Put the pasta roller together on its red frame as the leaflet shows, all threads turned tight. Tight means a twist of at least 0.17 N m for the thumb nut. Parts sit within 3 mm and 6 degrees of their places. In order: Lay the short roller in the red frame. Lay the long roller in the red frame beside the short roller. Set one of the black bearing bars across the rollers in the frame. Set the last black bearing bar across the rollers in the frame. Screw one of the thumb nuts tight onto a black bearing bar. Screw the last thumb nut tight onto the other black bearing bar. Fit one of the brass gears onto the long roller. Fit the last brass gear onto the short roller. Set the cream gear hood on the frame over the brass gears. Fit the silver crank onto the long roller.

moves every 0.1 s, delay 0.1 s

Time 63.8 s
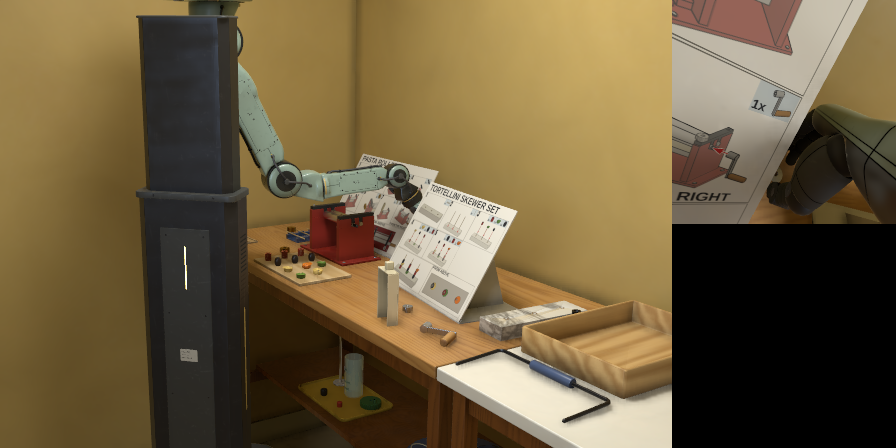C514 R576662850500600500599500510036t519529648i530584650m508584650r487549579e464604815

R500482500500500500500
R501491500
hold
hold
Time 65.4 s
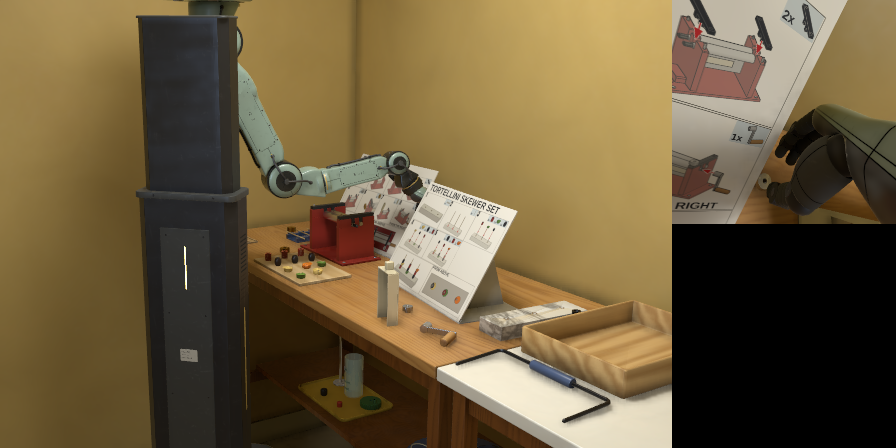C514 R576655850500600500599500511036t519529648i530584650m508584650r487549579e465604815

R500523500
R500522500
R500517500
R499512500
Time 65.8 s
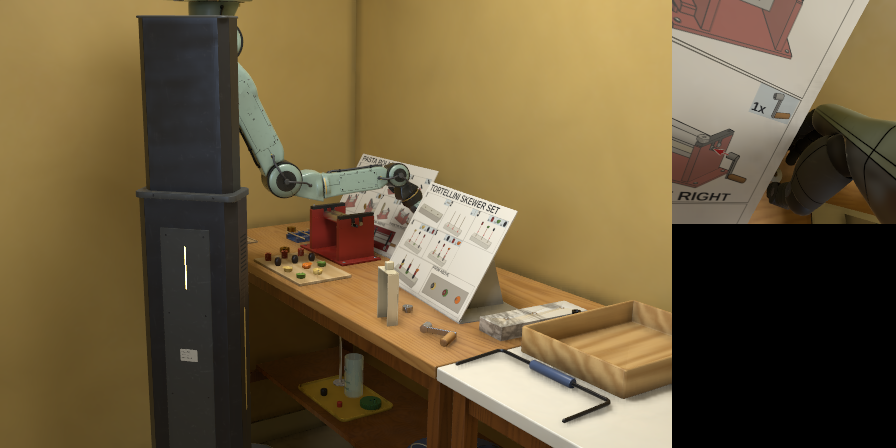C514 R576665850500600499599500511036t519529648i530584650m508584650r487549579e465604816

R499509500
R500505500
hold
hold
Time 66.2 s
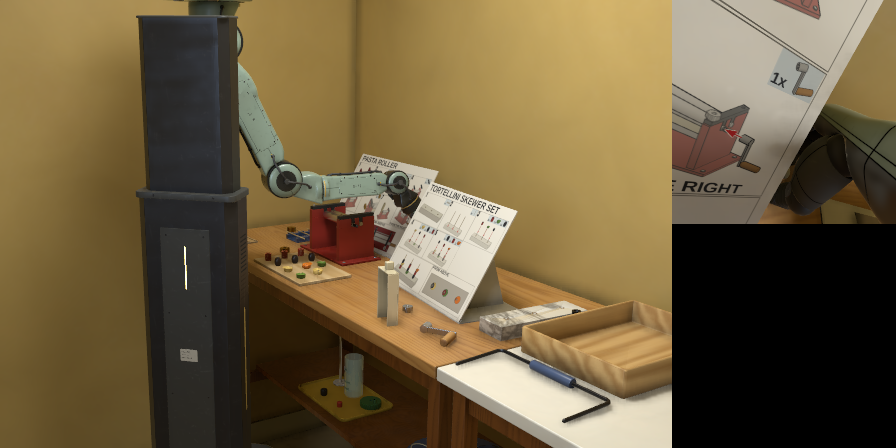C514 R576669850500600499599500511036t519529648i530584650m508584650r487549579e465604816

hold
R499492500
R499483500
R500475500
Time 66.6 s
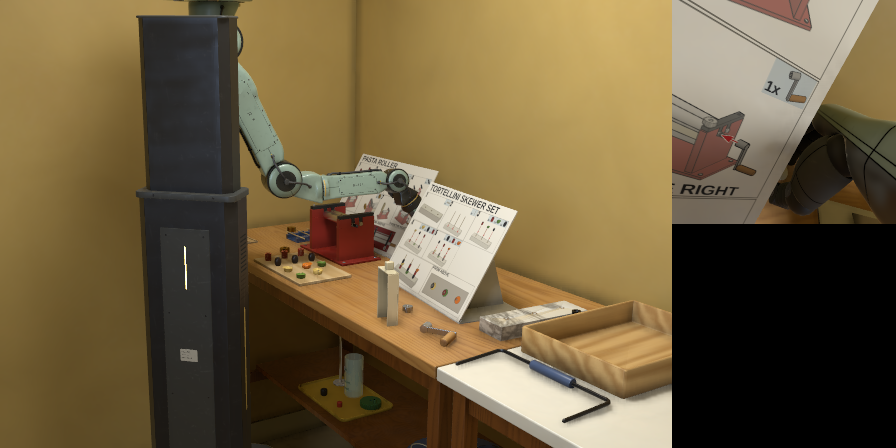C514 R576666850500600499599500511036t519529648i530584650m508584650r487549579e464604816

R500471500
R500475500
R500483500
R501492500
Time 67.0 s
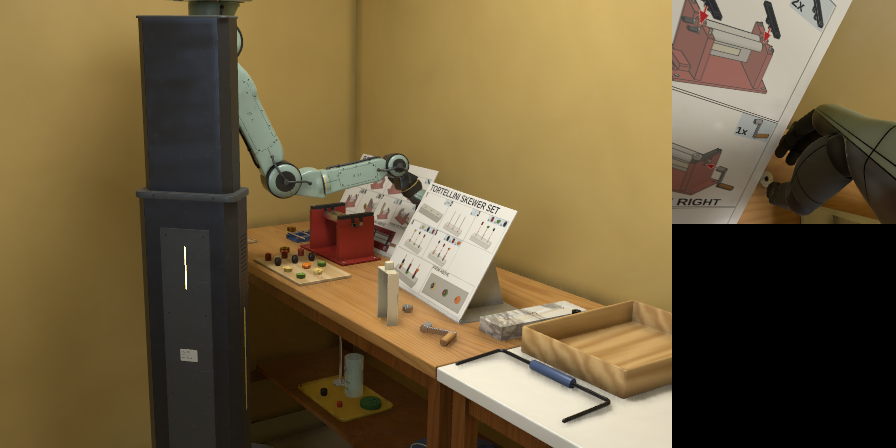C514 R575656850501600500599500511036t519529648i530584650m508584650r487549579e464604815

hold
R500500500
R500499500501501500500
hold
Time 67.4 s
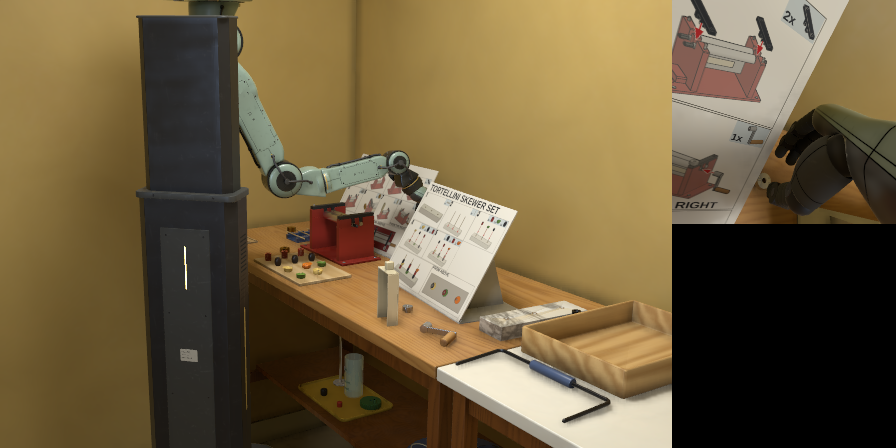C514 R576654850500600500599500511036t519529648i530584650m508584650r487549579e465604816

R500500499500500500500
hold
R500499500
R500494500
R500490500
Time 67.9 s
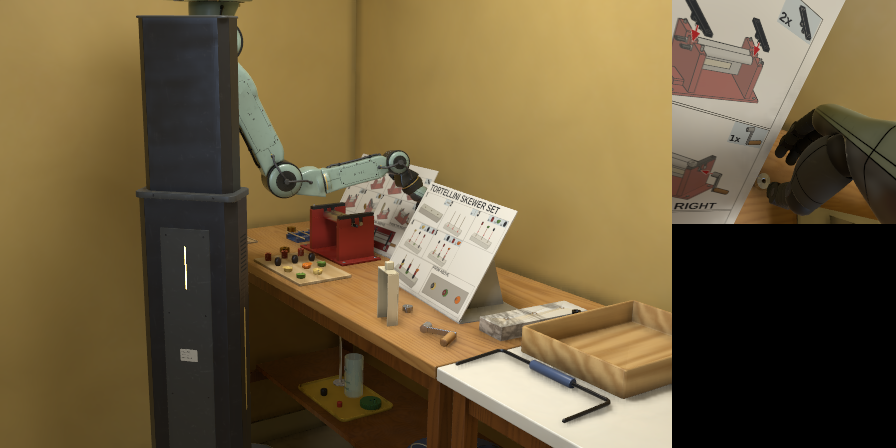C514 R576654850500600500599500510036t519529648i530584650m508584650r487549579e465604815

R500498500499499500500
R500509500
R500509500500500501500
hold
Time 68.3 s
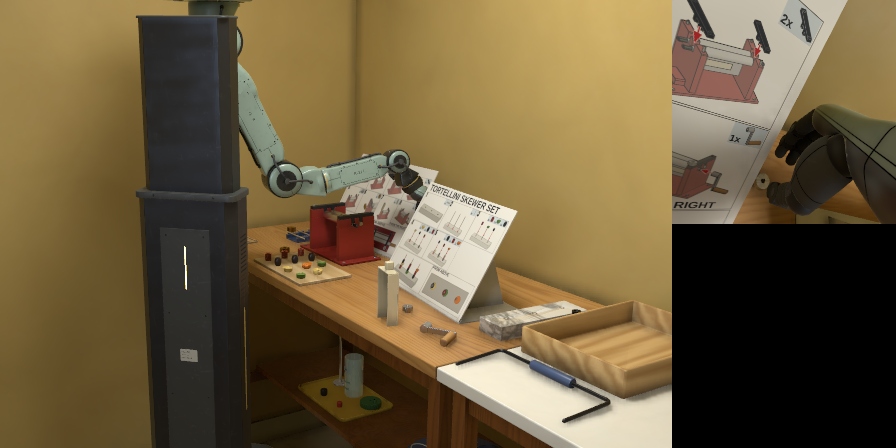C514 R576654850500600499599500511036t519529648i530584650m508584650r487549579e465604816

hold
R499500500
hold
hold
R500506500
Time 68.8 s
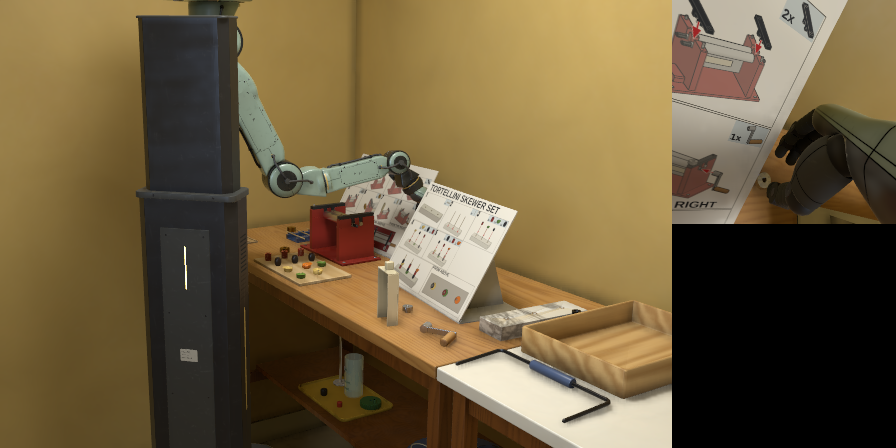C514 R576654850499600500599501511036t519529648i530584650m508584650r487549579e465604816

R500513500500500499500
R500520500
R499523501
R500521501
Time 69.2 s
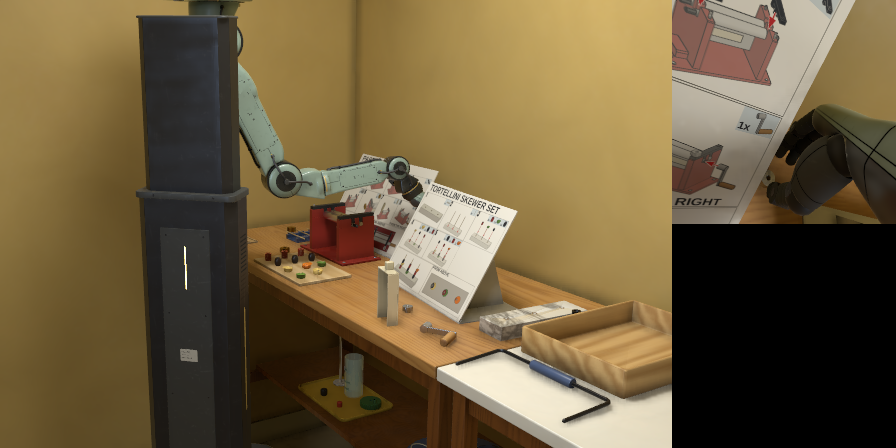C514 R576660850500600499599500511036t519529648i530584650m508584650r487549579e464604815

R500517500
R500512500
R499509500
R500505500
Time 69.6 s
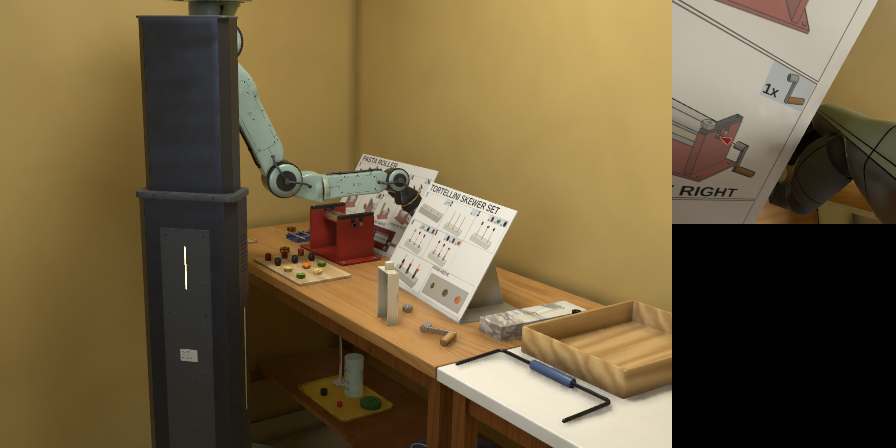C514 R576668850500600500599500511036t519529648i530584650m508584650r487549579e465604816

hold
hold
hold
R499492500
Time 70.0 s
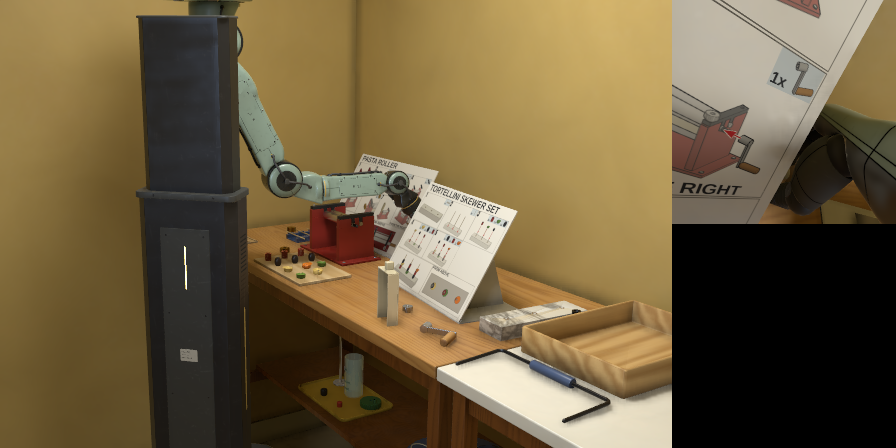C514 R576669850500600500599500511036t519529648i530584650m508584650r487549579e465604816

R499483500
R500475500
R500471500
R500474500
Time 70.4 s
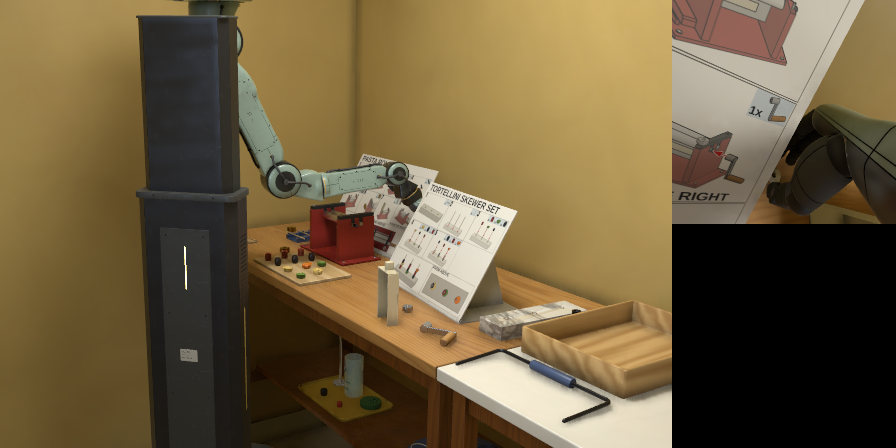C514 R576661850501600500599499511036t519529648i530584650m508584650r487549579e464604815

R500482500
R500491500
hold
R500500500501500500500
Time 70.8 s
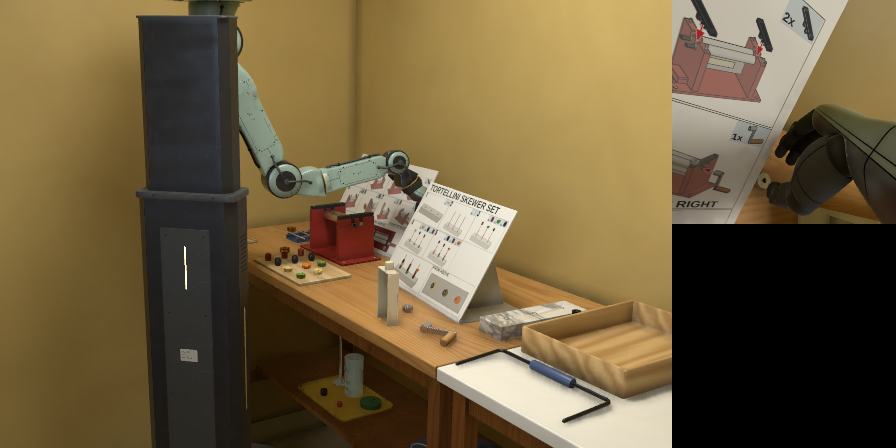C514 R575654850500600500599500511036t519529648i530584650m508584650r487549579e464604815

hold
hold
R501493500
R501489500499501501500
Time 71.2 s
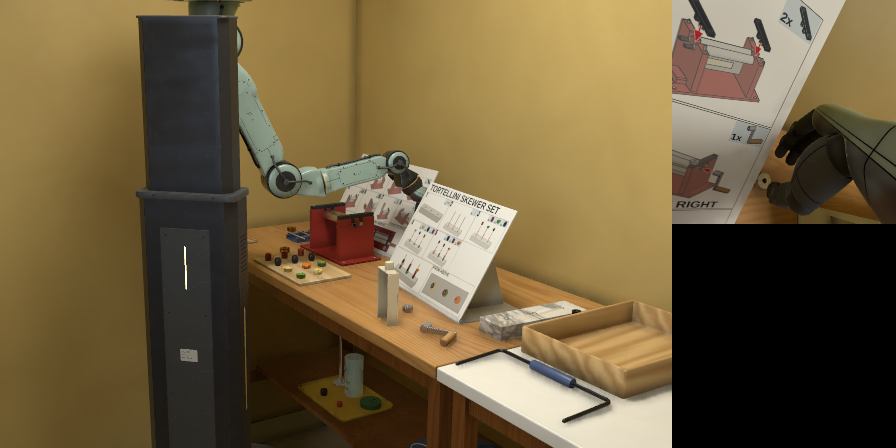C514 R575654850500600501599499511036t519529648i530584650m508584650r487549579e464604815

R501498500
R500510500
R500509500
hold
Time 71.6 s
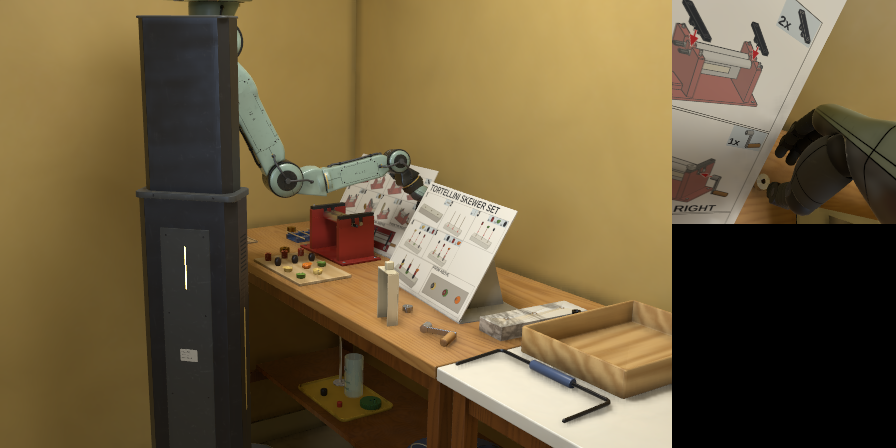C514 R576654850499600500599501510036t519529648i530584650m508584650r487549579e465604816

hold
R499500500
hold
hold
R500506500500499499500
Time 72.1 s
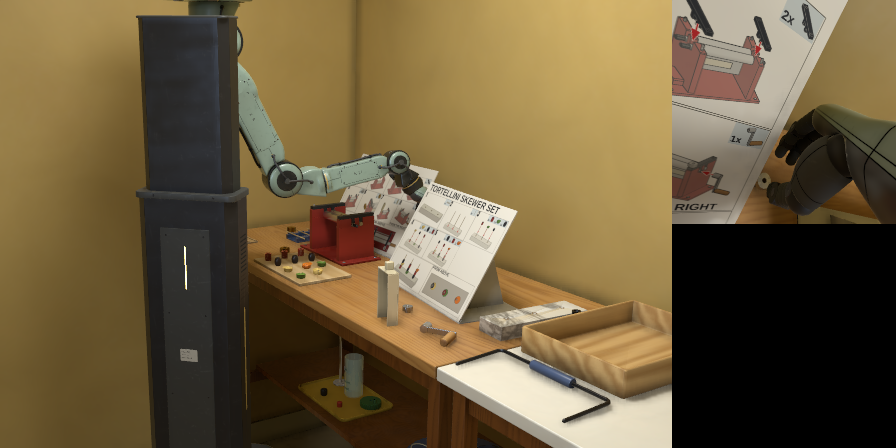C514 R576654850500600500600500510036t519529648i530584650m508584650r487549579e465604816

R500513500
R499520500
R499523500
R500522500
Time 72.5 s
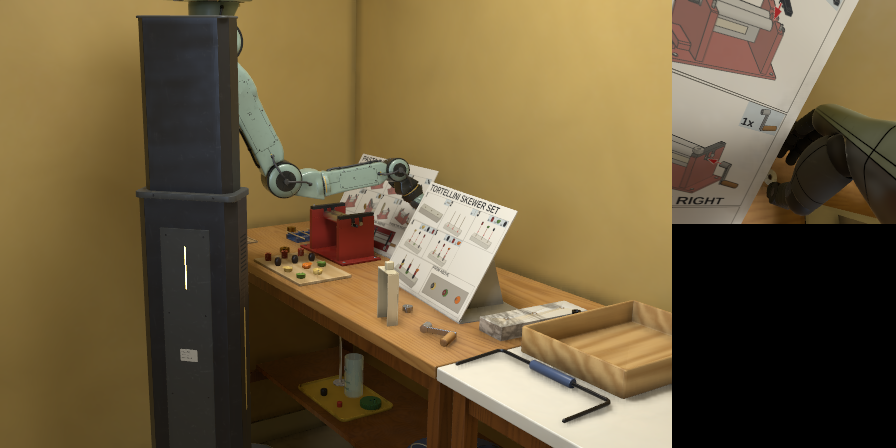C514 R576660850500600500599500511036t519529648i530584650m508584650r487549579e464604815

R500517500
R500512500
R500509500
R500505500
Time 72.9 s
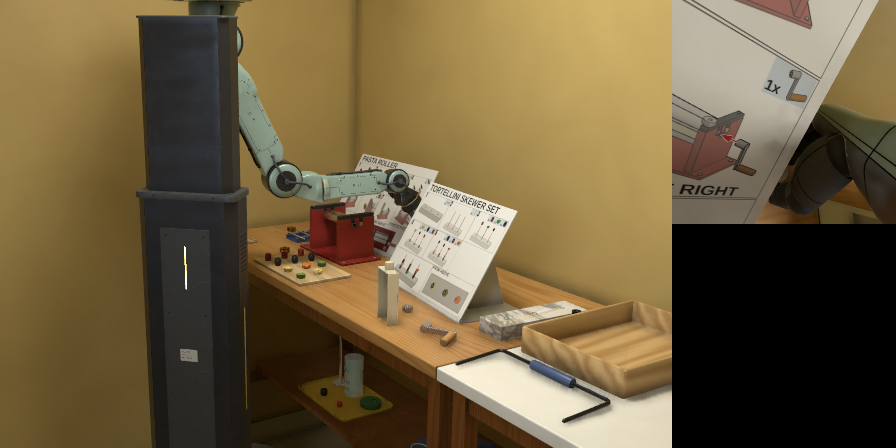C514 R576668850500600500599500511036t519529648i530584650m508584650r487549579e464604816

hold
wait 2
Rt500503500i500496500m500497500
Rt500504500i500495500m500495500
Rt500504500i500495500
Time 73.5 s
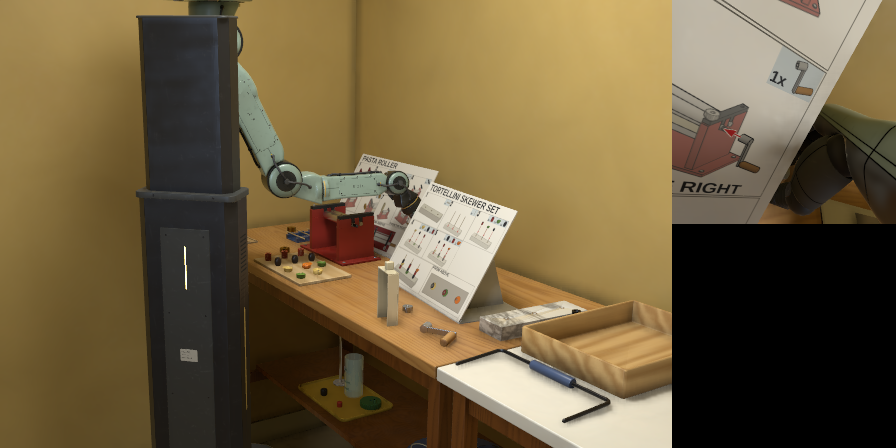C514 R576669850500600500599500511035t519529648i530583650m508583650r487549579e464604816

Rt500503500i500494500m500495500
Rt500503500i500494500m500495500
Rt500503500i500494500m500495500
Rt500503500i500494500m500495500
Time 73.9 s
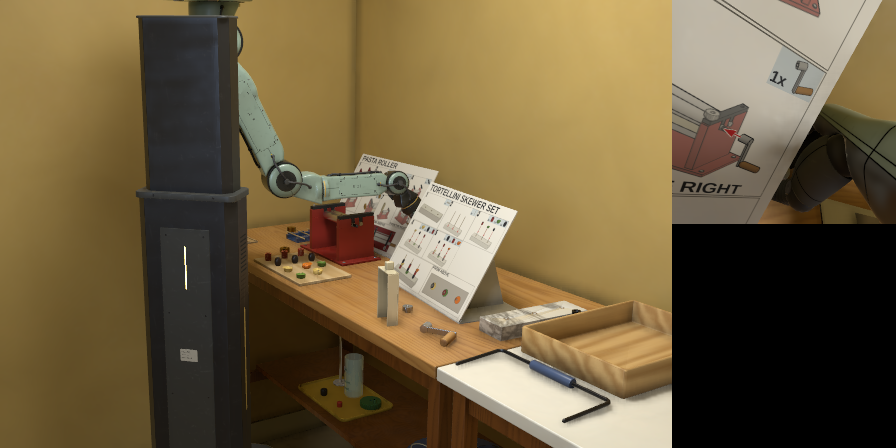C514 R576669850500600500599500511024t519534648i531576650m508577650r487549579e464604816

Rt500503500i500494500m500495500
Rt500499500i500494500m500498500
Rt501507498i499496498m500497498
Rt502523493i498491496m500491496r500500497
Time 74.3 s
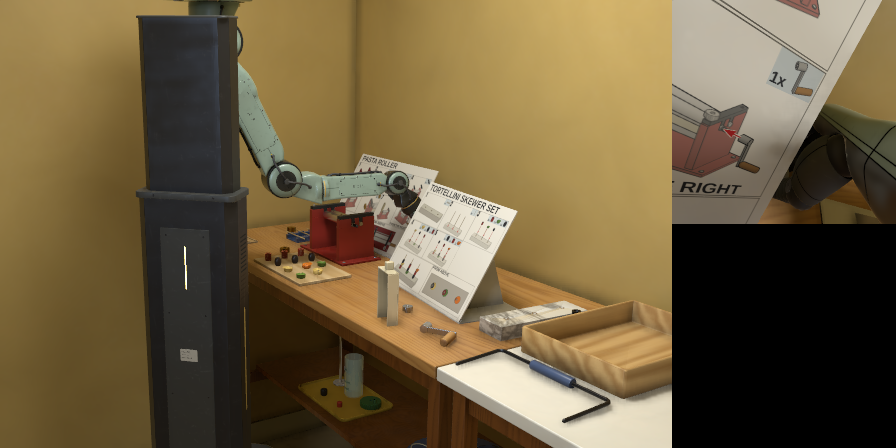C514 R576669850500600500599500511018t519535649i531570651m508573650r487549579e464604816

Rt504536487i497486494m499486493r500500496
R500496500t503528490i498488495m499489495
R500488500t504527490i498486495m499486494r500500497
R498477500500499499500t504527490r500500497
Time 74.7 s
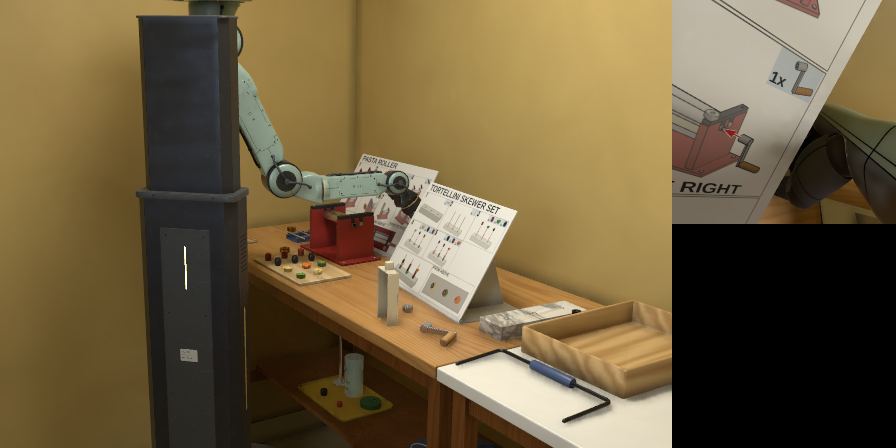C514 R576669850500600500599500511014t519539648i531570650m508572649r487549576e464604815

R494467499500497499500i497485494r500500497
R489460496499494498500t504528489i496484493m499485493r500501497
R482457493498491496500t505532487i496482492m499484492r500501497
R477457492498488495500t505536485i496480492m499482491r500501497
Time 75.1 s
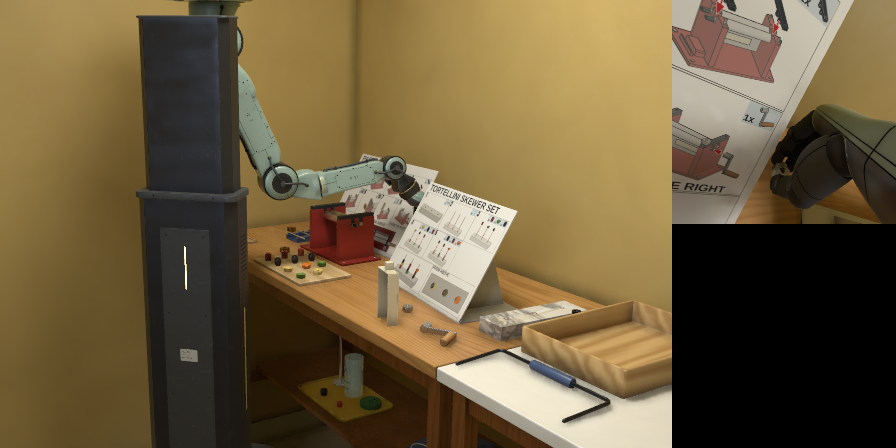C514 R573655849503600499599497516013t519539648i531570650m507572649r487549572e461606814

R474458491497486494500r500501497
R472458493497484495500r500501497
R472459497497482496500r500501498
R474460505497480498500
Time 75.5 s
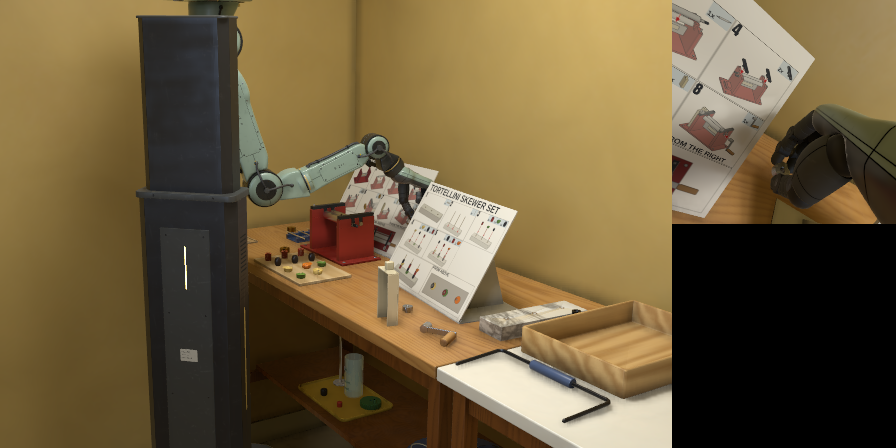C514 R562635846513599497593489536011t518540648i532569650m506571649r487550569e451609810

R477463516497478500500
R480468528498476503500
R483474537498475506500
R486481543499475507500
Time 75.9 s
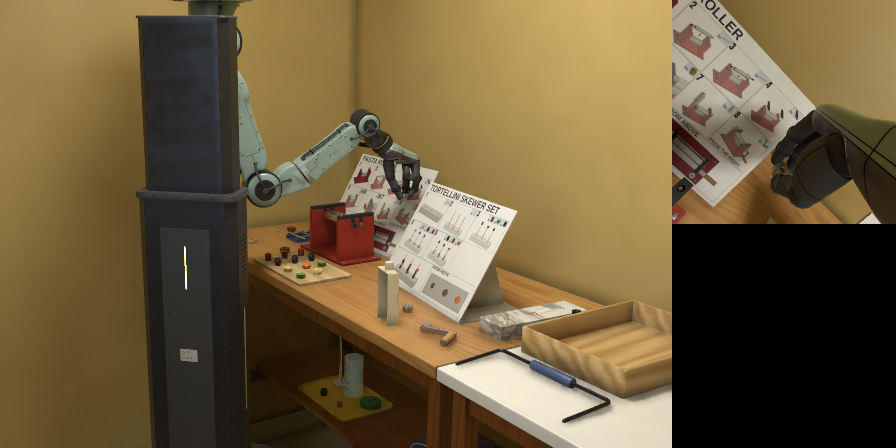C514 R552619853515599498576490565011t518540648i532569650m506571649r487551568e452609810

R487488547500476508500
R485493547500476508500t507535484i495479491r500501500
R482497546500476506500
R479502542500479504500
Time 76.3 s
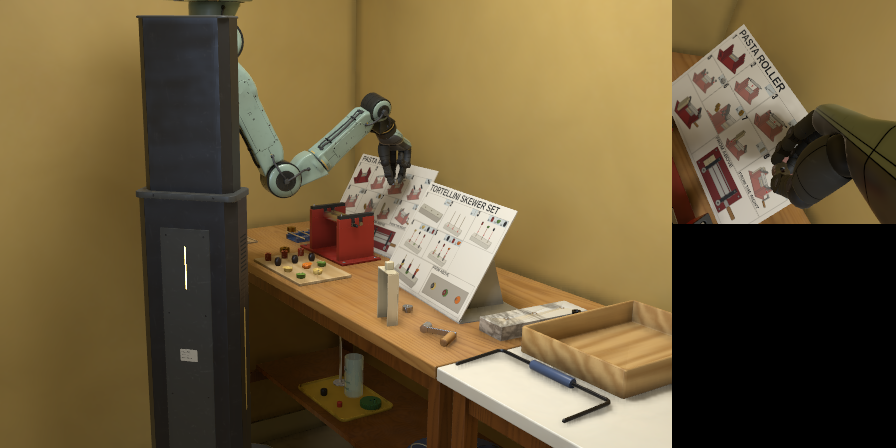C514 R545613873506600500547498588011t518540648i532570650m506571649r487551568e465603818

R478505536500482503500
R480506528501485502500
R486504519501490501500
R492503510500494501500
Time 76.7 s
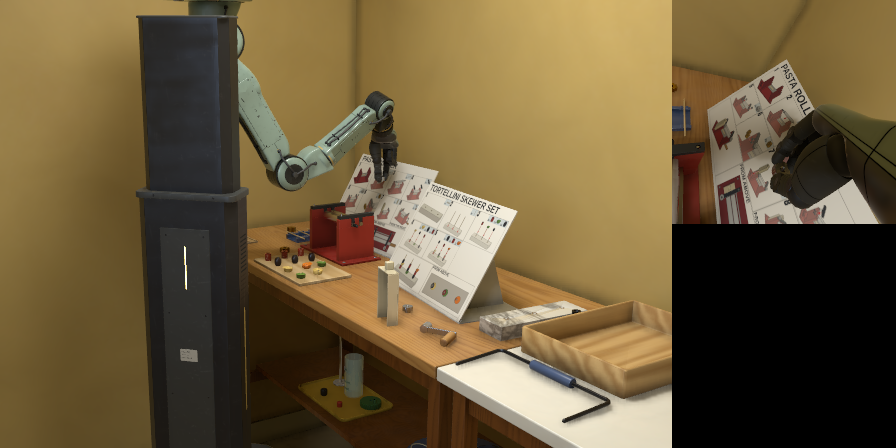C514 R536615889501600500521500598011t519540648i531570650m506571649r487552568e468601824

hold
hold
R500500500501500500500
hold
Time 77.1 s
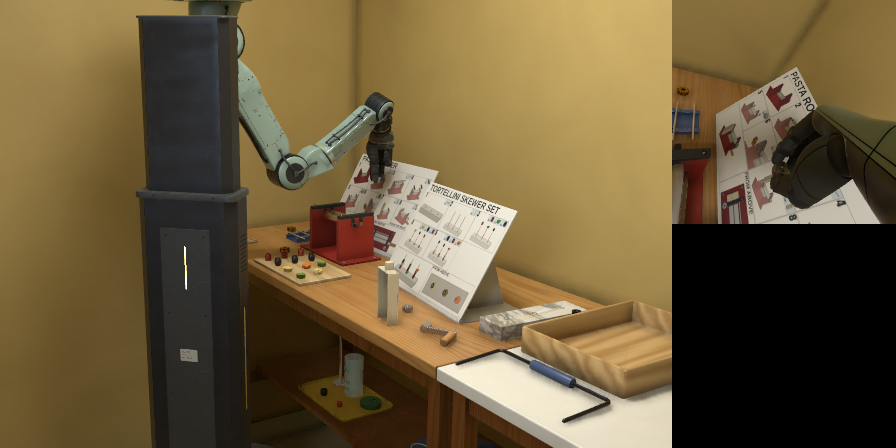C514 R534616891500600500516500599011t519540648i531570650m506571649r487552568e468600825

hold
B497500500
B490500500
Rt505534485i496477490m501484492 B479500500
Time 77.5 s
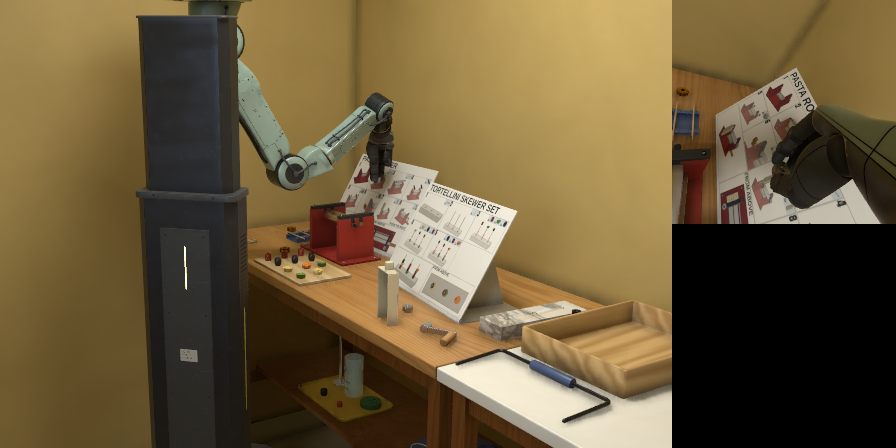C514 R534616891501600501515499599011t519540648i531570650m506571649r487552568e468601825

B467500500
B458500499
B451500499
Rt506532487i493480491m499485493 B447500499
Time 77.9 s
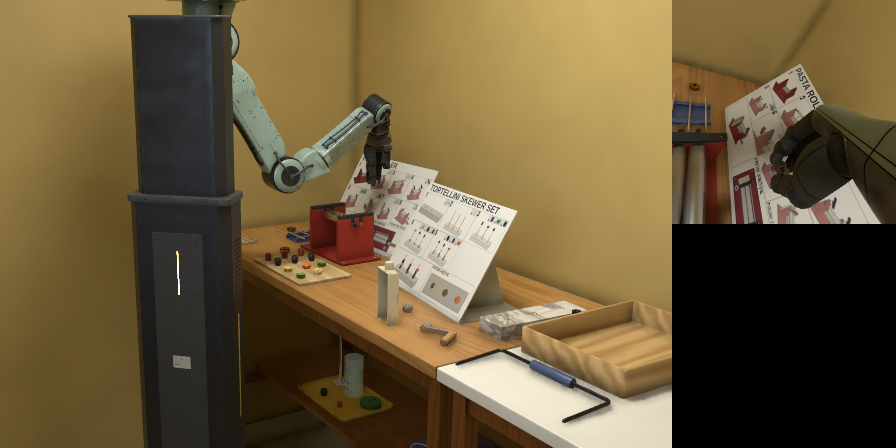C514 R531616878500600501516499599011t519540648i534568650m508571649r487552568e465600812

Rt505525491i493483493m499488495r500500499 B445500499
Rt505524491i494484493 B445500499
Rt506524491 B447500500
B452500500
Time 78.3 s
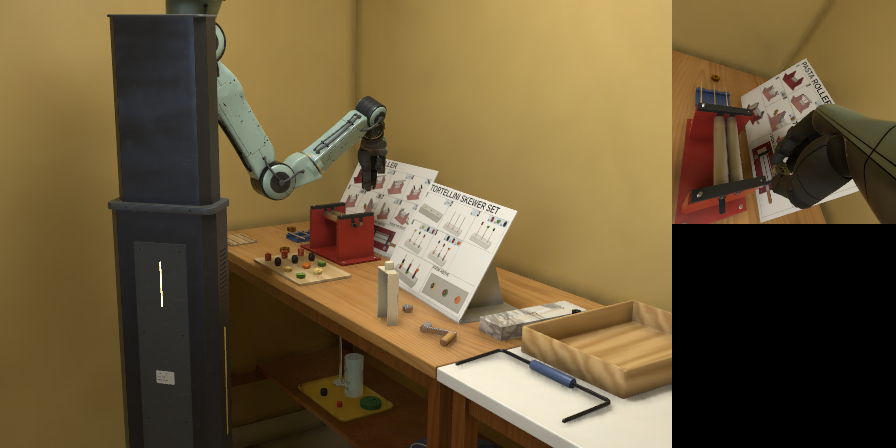C514 R526616854501600501516499599012t518539648i531569650m507571649r487552567e459601788

B459500499
B468500499
Rt505526490i496482492 B479500500
Rt505527490 B490500500
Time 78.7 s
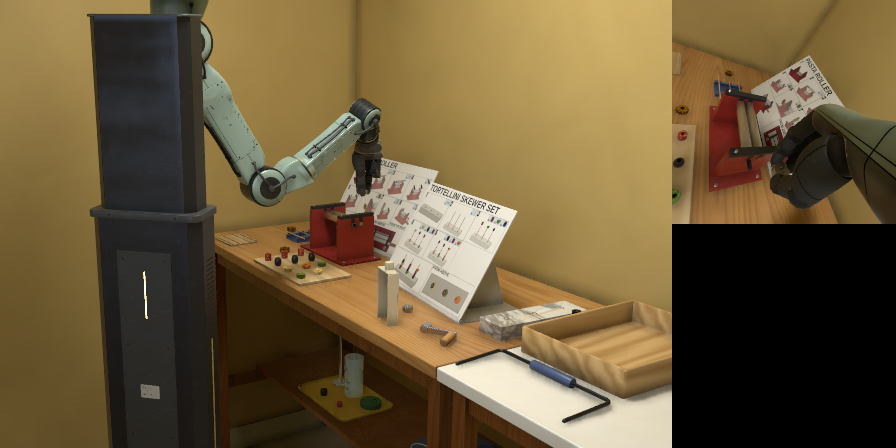C514 R522615835501600501516499599012t519539648i532569650m507571649r487552567e455601770

Rt505528489i495481492m500488494
R500501503499500500500t506529489
Rt506530488m500487494
R500499499
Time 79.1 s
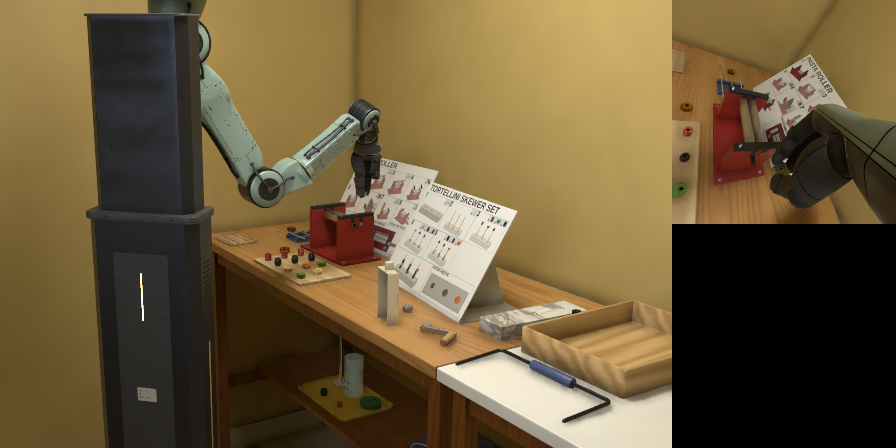C514 R521616833501600501516499599012t519539648i530570650m507571649r487552567e455601767

hold
hold
hold
R494503506500495500500
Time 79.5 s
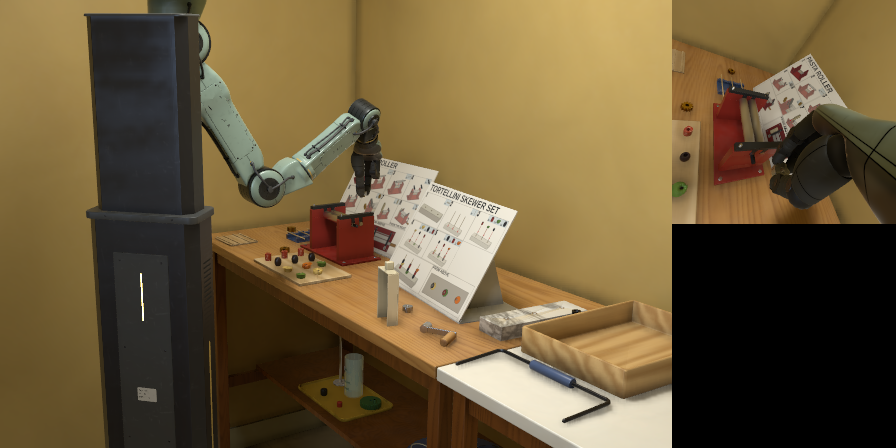C514 R521616833501600500516499599012t520539648i530570650m507570649r487552567e455600767

R486506512500489501500
R479509519500482501500
R474511524501478501500
R474514524501478502500t505532487i497478491
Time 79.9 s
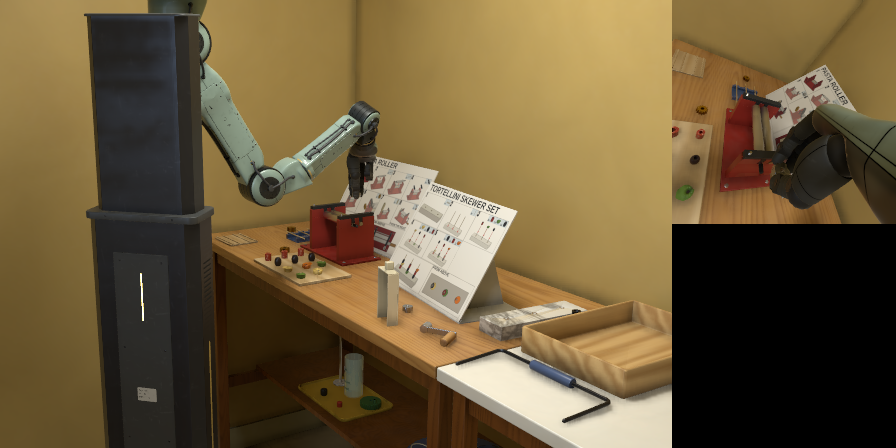C514 R517618837500600500504500600012t520539648i530570650m507570649r487552567e455600769

R478516520501481502500t505535485i497477490m500485493
R487517512500489501500
R495515503i495477489
R499509499
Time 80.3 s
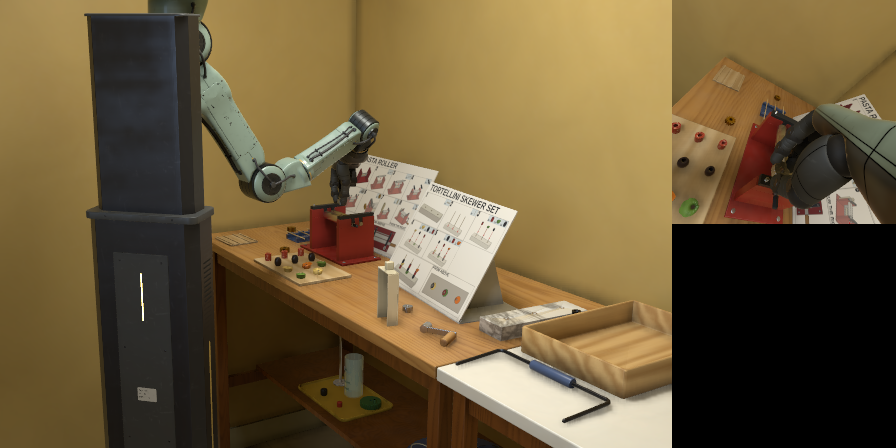C514 R507624846498600501474499596011t519539648i533569650m507571649r487552567e454599774

R500503499501500500500
Rt509535484i491480490m499484492
Rt509529489i491483492m500487494
Rt509524491i492485493m500489495
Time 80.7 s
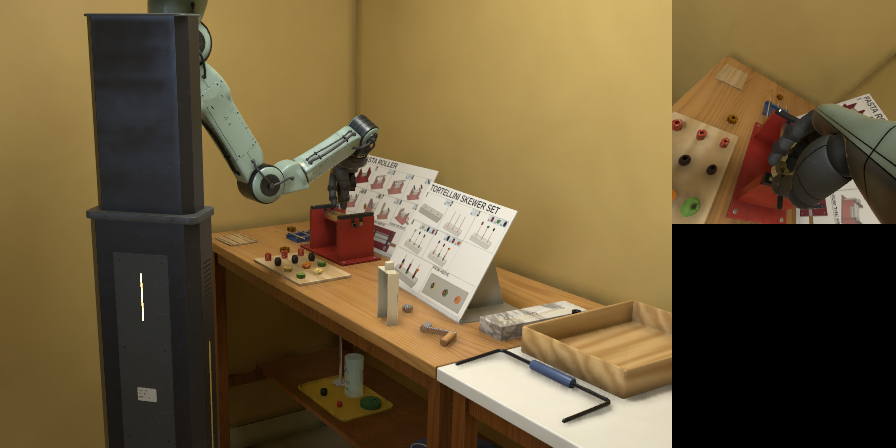C514 R506628847498600501473498596009t517540647i535566648m508571649r487552567e454599773

R500503499502500498500
R501506499504500496500i495483493
R500508499503501496500
R500509499502501498500t506527490i495481492
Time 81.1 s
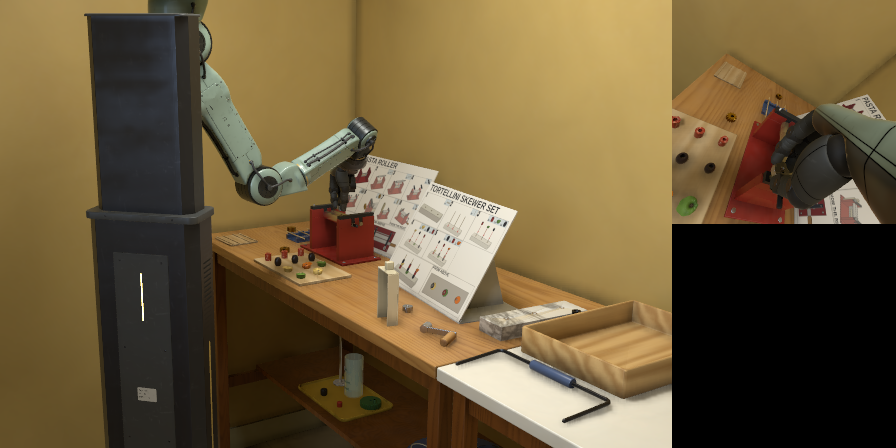C514 R507629847500600503473497596012t519539648i532569649m508571649r487552567e452601772

R500508500501500499500
R500505500
R500503501
Rt505530488i494478490m500488494
